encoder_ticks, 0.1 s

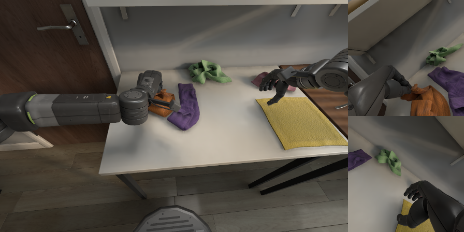R joints 83 81 -64 116 -115 66 -138, 510 -387 112, 8 0 -100, 99 -7 8, 52, tips 15 13 124, 21 80 125, 4 80 125, -13 81 122, -28 83 109. L joints 97 29 -98 113 11 -70 92, 593 9 96, 55 -12 -83, -81 19 -56, 0, tips 14 -41 126, 21 -48 125, 6 -53 127, -13 -47 122, -28 -49 109. Torso joints 174. Base. Head -5 42. Camera 163 -9 467, 61 -6 -79, -9 -100 1
2994,2968,1314,3363,737,2802,475,52,15,13,124,21,80,125,4,80,125,-13,81,122,-28,83,109,3150,2378,930,3331,2169,1252,3091,0,14,-41,126,21,-48,125,6,-53,127,-13,-47,122,-28,-49,109,174,0,0,2048,1991,2525

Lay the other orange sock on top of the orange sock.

2992,2968,1313,3362,735,2800,475,52,15,13,124,21,81,125,4,81,125,-12,80,122,-28,83,109,3114,2428,908,3394,2058,1278,3123,0,19,-77,109,19,-31,117,5,-40,122,-13,-47,122,-28,-49,109,175,0,0,2048,1991,2525
